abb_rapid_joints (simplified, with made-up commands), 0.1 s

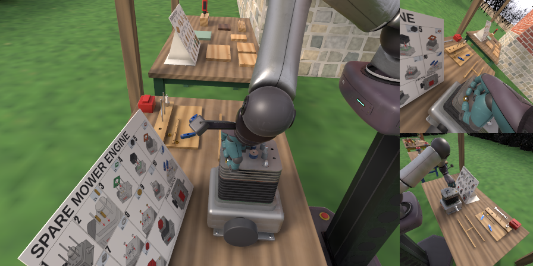R joints -9 64 51 87 109 -91 -20, 478 229 214, 0 0 -100, 20 -98 0, 7, tips 17 31 107, 18 63 108, 7 43 69, -10 41 60, -22 41 54. Torso joints 785. Base. Camera 527 687 628, 4 -81 -59, -100 -6 3
MoveAbsJ [-9.1,64.2,50.9,87.0,108.9,-91.4,-20.5], v10, fine, tool0;
g_MoveTo 6.6;
Set_thumb [16.7,31.4,106.5];
Set_index [18.2,62.7,108.5];
Set_middle [6.6,43.3,68.9];
Set_ring [-9.7,40.9,59.8];
Set_little [-21.8,40.5,54.2];
Set_torso [785.1];
Set_base [0.0,0.0,0.0];

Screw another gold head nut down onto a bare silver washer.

g_MoveTo 7.1;
Set_thumb [17.1,31.3,106.6];
Set_index [18.2,62.2,107.7];
Set_middle [6.6,43.3,73.9];
Set_ring [-9.7,39.9,64.8];
Set_little [-21.8,40.5,57.2];
Set_base [0.0,-0.1,0.0];
